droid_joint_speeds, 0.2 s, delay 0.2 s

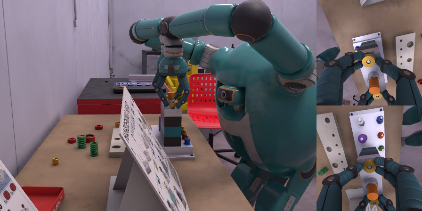R joints 123 57 -70 122 112 -92 -62, 363 -67 187, -1 -1 -100, -91 40 0, 23, tips 0 -21 145, 12 18 146, -12 19 146. L joints 133 53 -84 112 -66 84 51, 401 37 186, 0 0 -100, 82 -58 0, 23, tips 0 21 145, 12 -20 146, -12 -20 146. Torso joints 410. Base. Camera 876 960 414, -41 -89 -22, -91 41 1

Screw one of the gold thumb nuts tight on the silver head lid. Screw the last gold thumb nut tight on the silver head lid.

[-0.17, -0.07, 0.22, -0.01, -0.06, -0.18, -1.87, 0.85, 0.000, 0.009, 0.003, 0.000, 0.000, 0.000, 0.000, -0.006, 0.004, 0.22, 0.03, -0.27, 0.01, 0.12, -0.19, 1.85, 0.85, 0.000, -0.017, -0.004, 0.000, 0.014, -0.002, 0.000, 0.013, -0.001, -0.003, 0.000, 0.000, 0.00]
